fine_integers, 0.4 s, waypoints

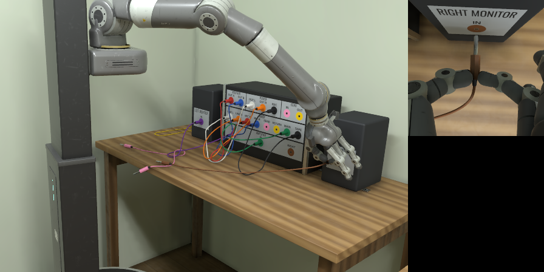R 681 -447 111, 46 10 -88, 21 -98 -1, 6, tips 0 -17 159, 30 94 176, 0 13 161, -30 94 176. Camera -419 -1528 599, 47 84 -27, 88 -48 3
68091,-44651,11120,-29772,-3115,-7383,649,0,-1716,15902,3034,9382,17646,0,1264,16107,-3034,9394,17599

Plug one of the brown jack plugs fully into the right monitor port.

68914,-44730,9164,-29752,-3161,-7559,0,0,-117,14801,3034,9082,17746,0,-1287,14357,-3034,9093,17800
